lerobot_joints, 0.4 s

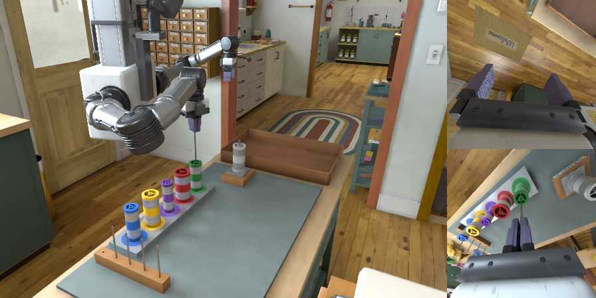R joints 96 48 -75 132 -73 102 -53, 360 -178 1099, 0 0 -100, 65 76 0, 3. L joints -5 89 32 113 100 -116 24, 345 517 1135, 0 0 -100, 0 -100 0, 94. Torso joints 460. Base. Camera 698 -1266 1513, -19 90 -40, 98 21 0
{"right_j1.pos": 96.3, "right_j2.pos": 48.1, "right_j3.pos": -74.6, "right_j4.pos": 132.1, "right_j5.pos": -73.0, "right_j6.pos": 101.6, "right_j7.pos": -52.7, "right_grip.pos": 3, "left_j1.pos": -4.8, "left_j2.pos": 88.6, "left_j3.pos": 32.0, "left_j4.pos": 112.7, "left_j5.pos": 99.8, "left_j6.pos": -115.6, "left_j7.pos": 24.4, "left_grip.pos": 100, "t1.pos": 460.3, "forward.pos": 0.0, "left.pos": 0.0, "turn_left.pos": 0.0}

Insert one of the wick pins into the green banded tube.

{"right_j1.pos": 94.6, "right_j2.pos": 48.6, "right_j3.pos": -75.4, "right_j4.pos": 133.3, "right_j5.pos": -75.1, "right_j6.pos": 100.7, "right_j7.pos": -52.5, "right_grip.pos": 0, "left_j1.pos": -4.8, "left_j2.pos": 88.6, "left_j3.pos": 32.0, "left_j4.pos": 112.7, "left_j5.pos": 99.8, "left_j6.pos": -115.5, "left_j7.pos": 24.4, "left_grip.pos": 100, "t1.pos": 460.3, "forward.pos": 0.0, "left.pos": 0.0, "turn_left.pos": 0.0}
